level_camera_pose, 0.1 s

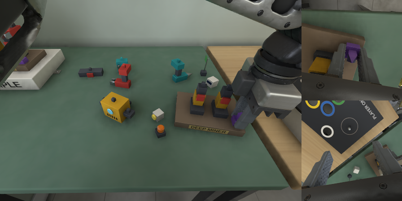R 397 35 225, 0 100 0, -49 0 -87, 69. L 200 255 200, 0 100 1, -19 0 -98, 21. Base. Head 8 45. Camera 298, 0 70 71, 100 0 0
R599509306500600500451500413069 L550564300500600501481500402021 B500500500 E500500

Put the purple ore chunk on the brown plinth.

L550565300500600500481500402010
